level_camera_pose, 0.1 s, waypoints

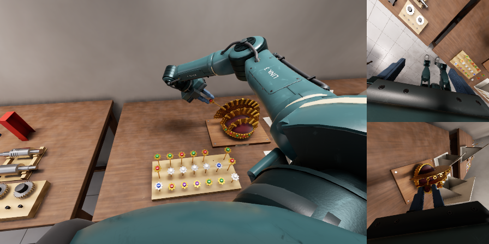R 117 430 567, 78 62 10, 61 -79 6, 21. L -409 155 143, 0 100 0, 81 0 58, 110. Base. Head -36 46. Camera 640, 0 72 70, 100 0 0
R529607392578562510561421506021 L398539286500600500581500558110 B500500500 E500500

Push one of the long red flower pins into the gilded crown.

R525605388578562510562422506021 B499500500 E501500
